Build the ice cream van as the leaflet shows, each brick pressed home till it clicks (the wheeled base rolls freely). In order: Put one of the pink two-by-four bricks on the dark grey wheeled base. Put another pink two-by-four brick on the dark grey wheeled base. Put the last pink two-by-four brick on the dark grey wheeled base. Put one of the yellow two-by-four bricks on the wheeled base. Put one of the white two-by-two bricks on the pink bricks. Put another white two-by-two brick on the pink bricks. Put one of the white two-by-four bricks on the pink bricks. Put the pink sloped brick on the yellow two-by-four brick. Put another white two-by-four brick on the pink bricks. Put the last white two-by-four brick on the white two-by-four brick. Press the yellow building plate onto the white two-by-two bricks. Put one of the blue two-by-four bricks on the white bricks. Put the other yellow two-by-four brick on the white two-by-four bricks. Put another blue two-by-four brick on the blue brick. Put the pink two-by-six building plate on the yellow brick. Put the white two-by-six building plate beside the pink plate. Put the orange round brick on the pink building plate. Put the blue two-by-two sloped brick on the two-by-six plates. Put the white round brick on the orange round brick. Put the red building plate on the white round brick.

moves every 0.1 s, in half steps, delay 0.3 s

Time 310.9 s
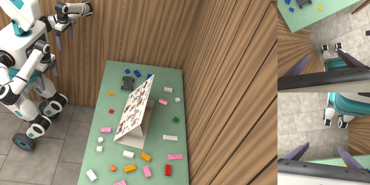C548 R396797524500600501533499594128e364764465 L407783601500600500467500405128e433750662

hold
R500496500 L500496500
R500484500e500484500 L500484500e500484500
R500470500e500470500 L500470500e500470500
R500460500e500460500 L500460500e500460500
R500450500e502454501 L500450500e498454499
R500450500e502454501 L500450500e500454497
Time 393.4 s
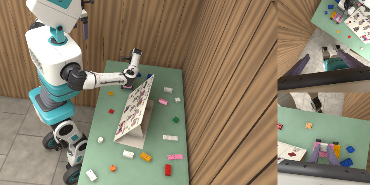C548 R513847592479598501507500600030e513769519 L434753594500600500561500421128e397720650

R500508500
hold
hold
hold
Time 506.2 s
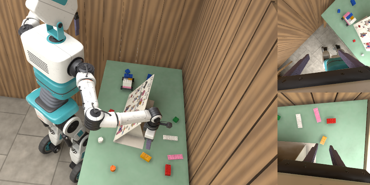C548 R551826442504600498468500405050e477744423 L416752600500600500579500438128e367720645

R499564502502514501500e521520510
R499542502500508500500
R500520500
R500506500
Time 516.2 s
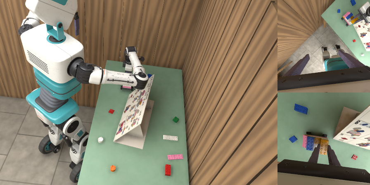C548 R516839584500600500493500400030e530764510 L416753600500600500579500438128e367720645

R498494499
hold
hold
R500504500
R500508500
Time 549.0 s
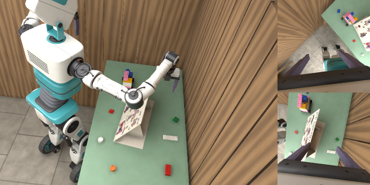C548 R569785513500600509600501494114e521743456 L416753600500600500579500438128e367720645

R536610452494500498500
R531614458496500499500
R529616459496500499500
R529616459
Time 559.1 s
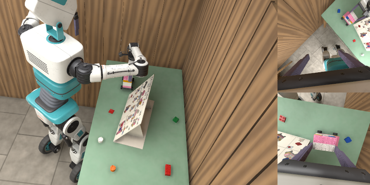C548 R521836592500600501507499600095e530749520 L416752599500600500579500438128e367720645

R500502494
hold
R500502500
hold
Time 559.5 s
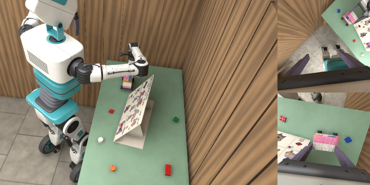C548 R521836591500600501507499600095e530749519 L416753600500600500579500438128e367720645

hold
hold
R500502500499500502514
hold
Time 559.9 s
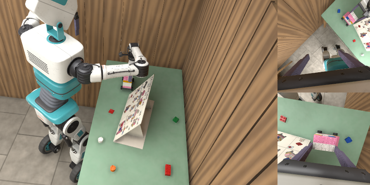C548 R521836591500600501507499600095e530749519 L416752600500600500579500438128e367720645

hold
hold
hold
hold
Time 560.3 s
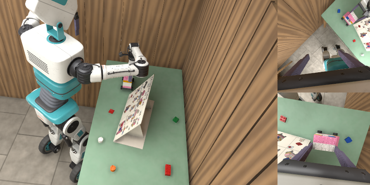C548 R521836591500600501507499600095e530749519 L416752600500600500579500438128e367720645

R498478499500502500500
R499456492500508500500
R498446462500526497500
R495448428500546494460
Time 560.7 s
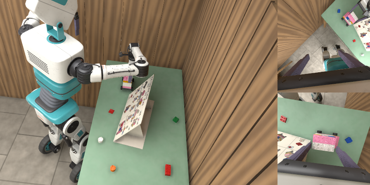C548 R521836591499600500507500600109e530749519 L416753600500600500579500438128e367720645

R493454400498556493460e513472414
R492464386495560493460e508474404
R490470382494562495500
R490472379493562496460
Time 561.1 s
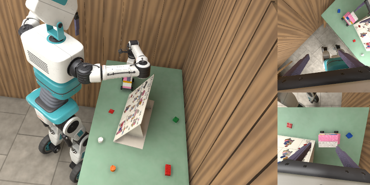C548 R520826583502600500527499596109e532744510 L416753600500600500579500438128e367720645

R490470379493562496467
R488470378493562496500
R488472378491562498500
R488472378491562498500
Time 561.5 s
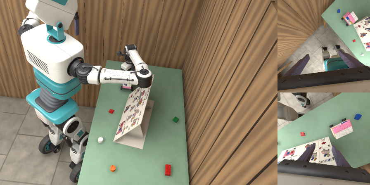C548 R518818557506600496567499574069e533740488 L416753600500600500579500438128e367720645

R486472378490562499500
R486470378488562498500
R486470378489562501500
R487470379490562502500
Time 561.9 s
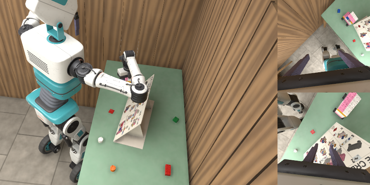C548 R515812530504599489594500535050e526743464 L416753600500600500579500438128e367720645

R484472379490562502500
R484474379489562504500e400508423
R484482379489562504500e386472427
R483492378489562504500e372446434 Le500498500
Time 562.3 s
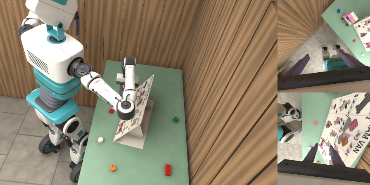C548 R512805504497598483599501488050e509750441 L416753600500600500579500438128e367720645

R483514381490562505500e371428451
R484534389492562506500e386410474
R486556399493560505500e411424490
R489570407493560505500e443470496
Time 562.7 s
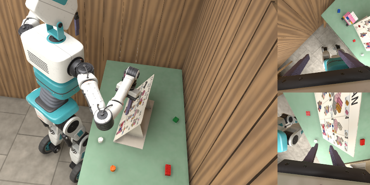C548 R508801477486597481583501444050e483747425 L416753600500600500579500438128e367720645

R489578414493560505500e464500496
R489584417496560505500e477514496
R489584420498560506500e485522496
R488584424498560506500e506506500
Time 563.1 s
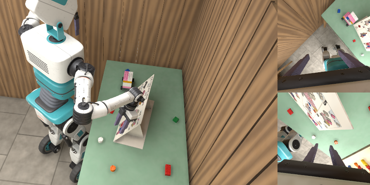C548 R505813454473595486548501412050e463733421 L416753600500600500579500438128e367720645

R491586427498560506500e532480506
R493584428499558504500e542488506
R496576439499550504500
R498566456500542503500
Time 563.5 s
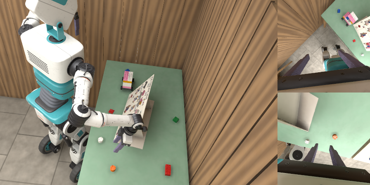C548 R502832436464593500502501400050e461736421 L416752600500600500579500438128e367720645

R499552476499530502500
R499538492499516502500
R501520498498506499500
hold
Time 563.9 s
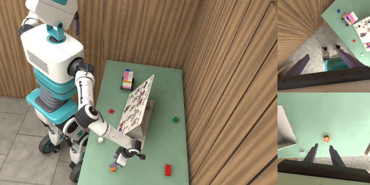C548 R501849423462591515463500407050e469739421 L416753600500600500579500438128e367720645

hold
R500498500500500500500
hold
hold
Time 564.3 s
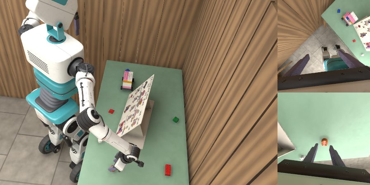C548 R501854421463591518456499410050e470743421 L416753600500600500579500438128e367720645

R497514500500498500500
R496526499500496500500
R498528499
R500524500e503522500 Le499500502
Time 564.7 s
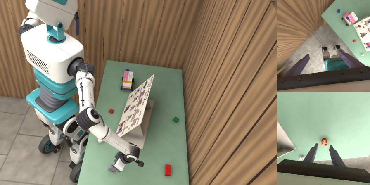C548 R501854421463591518456499410050e470743421 L416753600500600500579500438128e367720645

R500516500
R500508500
R500504500
hold
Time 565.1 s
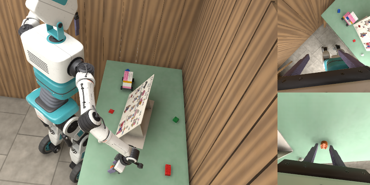C548 R500860421463591517457500410050e471747421 L416752600500600500579500438128e367720645

hold
R500500500500500500460
R500500500500500500460
R500500500500500500460
hold
R500500500500500500460
R500500500500500500469
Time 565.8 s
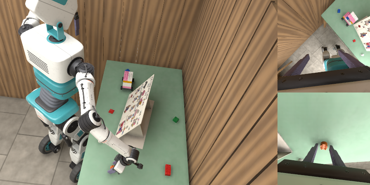C548 R500861421463591517457499410050e471748421 L416753600500600500579500438128e367720645

hold
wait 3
R500478500
R500452503500498500500
R496426515500488500500
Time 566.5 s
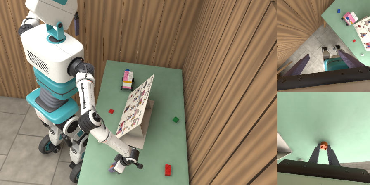C548 R500861421463591517457499410030e471748421 L416753600500600500579500438128e367720645

R492408528502478501500e470434501
R488400545502470501500e484418510
R484402565502466501500e489412517
R484414584502464501500
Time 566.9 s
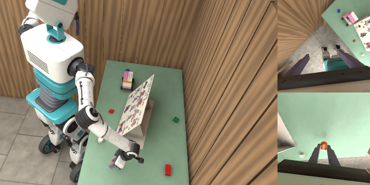C548 R500848423462592514463499407030e469740421 L416753600500600500579500438128e367720645

R491428594503464503500
R499450607503464503500
R505470615502464501500e545498509
R510486618502462501500e570518510
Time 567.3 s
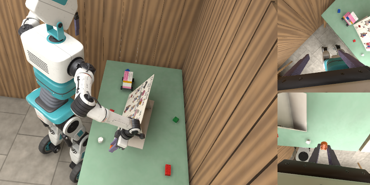C548 R497828439460592503489499401030e465722424 L416753600500600500579500438128e367720645

R514496619502462501500e592530515
R516500621502464501500e607542525
R514500619502464501500e612552537
R515500618502464501500e615564550
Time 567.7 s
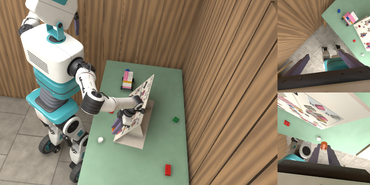C548 R499822464460591492518499402030e475720427 L416752600500600500579500438128e367720645

R517500619500464500500
R519500621501464498500
R517502619503464500500
R516500621502464501500
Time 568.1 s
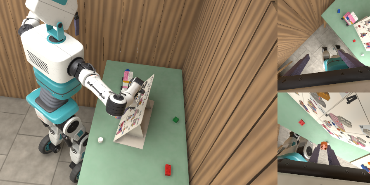C548 R502822491463591481545499411030e500732435 L416752600500600500579500438128e367720645

R517500622500464500500e572570634
R517502622501464498500
R517500622501462498500
R516500621503462500500e523522640
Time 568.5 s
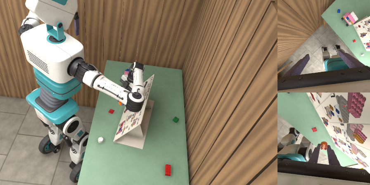C548 R506822518469591472568500427030e523750458 L416753600500600500579500438128e367720645

R517502622503464500500e513488639
R517502622501464498500e503460639
R517502622501462498500e489450637
R519502621503462500500e474450633
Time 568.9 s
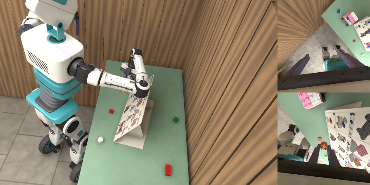C548 R510821545478591464586500449030e532760490 L416752600500600500579500438128e367720645

R521506617504464498500e462472620
R518514602504468498500e456496604
R512526581503474500500
R510536547503482500500
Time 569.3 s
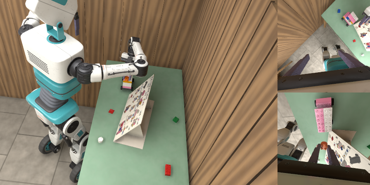C548 R514822571489591459597500475030e529750522 L416753600500600500579500438128e367720645

R504536519503490500500
R503524503
hold
hold
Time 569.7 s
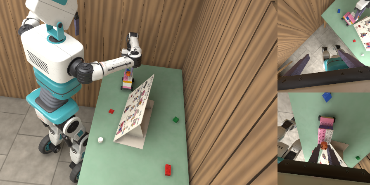C548 R516827586497591458600500492030e520751540 L416753600500600500579500438128e367720645

hold
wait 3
R498500496
R497502495
R498502496
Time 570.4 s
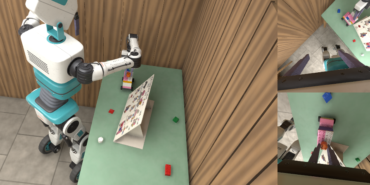C548 R517829586497591459600500492030e520752540 L416753600500600500579500438128e367720645

hold
R500504500
R500508500
R500510500
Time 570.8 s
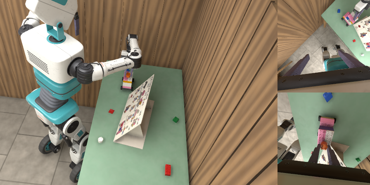C548 R516829586497591459600500492030e521753540 L416753600500600500579500438128e367720645

R500508500
R500506500
hold
hold
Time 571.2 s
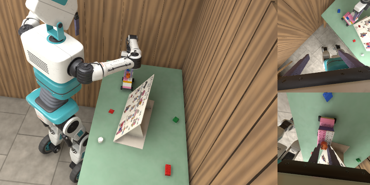C548 R516831586497591459600500492030e520753540 L416753600500600500579500438128e367720645

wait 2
R500508500
R500516500
R500522500
R501524498
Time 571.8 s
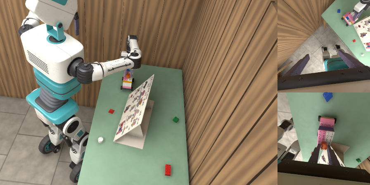C548 R516831586497591459600500492030e520754540 L416753600500600500579500438128e367720645

R500522497
hold
R500512497
R500504497
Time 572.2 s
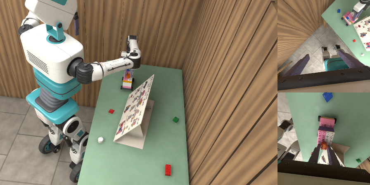C548 R516832586497591459600500492030e520754540 L416752599500600500579500438128e367720645

R500502497
hold
hold
hold
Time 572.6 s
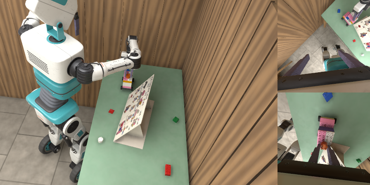C548 R516832586497591459600500492030e520754540 L416753600500600500579500438128e367720645

R500502500500500500515
R500502500500500500514
hold
hold
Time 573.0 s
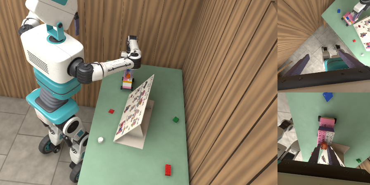C548 R516832585497591459600500492030e520754540 L416752600500600500579500438128e367720645

hold
hold
hold
hold
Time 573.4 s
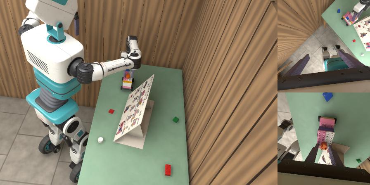C548 R516832585497591459600500492044e520754540 L416753600500600500579500438128e367720645

R500480500
R499458502500504500500
R492442506500526500500
R485434511500548500500e504464498
R478434520500560500500e499458502
R470442532500564500506
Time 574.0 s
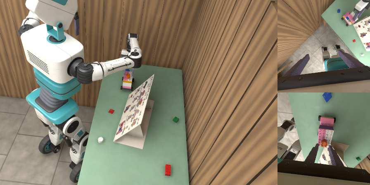C548 R516826586496591459599500488044e521752539 L416753600500600500579500438128e367720645

R474470549500564500500
R482500561500564500500
R491528563499566502500
R498544561500566500500
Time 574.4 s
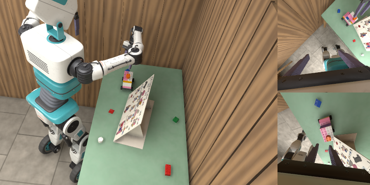C548 R511813592478591466584500445044e521745540 L416752599500600500579500438128e367719645

R503554555501564498500
R506556552503564500500
R507556553503564500500
R509556555501564498500
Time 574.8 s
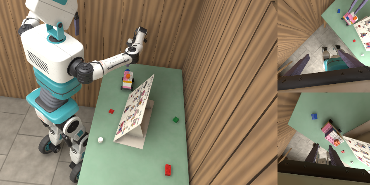C548 R509819605464591480546499411044e516749546 L416753600500600500579500438128e367720645

R510556553501564498500
R513558553501564498500
R514558551501566498500
R513558550501566498500
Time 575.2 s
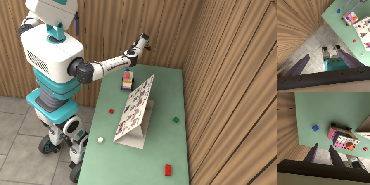C548 R511832617459591500498499400050e515756547 L416753600500600500579500438128e367720645

R511560543501562498500
R510560537501558498500
R509548523501544498500
R504534511500528500500
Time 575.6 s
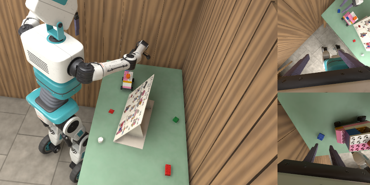C548 R514845628464591520450499413050e513763547 L416753600500600500579500438128e367720645

R502518504500514500500
hold
hold
R501500498
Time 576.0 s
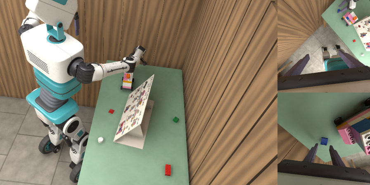C548 R515854632472591529427499431050e513768545 L416753600500600500579500438128e367720645

hold
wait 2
R500512500
R499522502500502500500
R499524502
